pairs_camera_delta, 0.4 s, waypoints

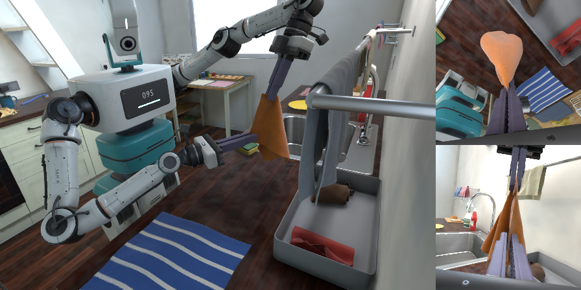R 103 -25 772, 92 -29 25, 35 39 -85, 7. L 153 -143 739, -33 90 27, 36 39 -85, 3. Base. Camera 1444, -6 -90 -44

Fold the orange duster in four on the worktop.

R: position x=-1 y=+8 z=+3 rotation rx=+1.1 ry=+1.4 rz=-2.3 grip=+1 | L: position x=+0 y=+0 z=+0 grip=+1 | base forward=+0 left=+0 turn_left=+0.0
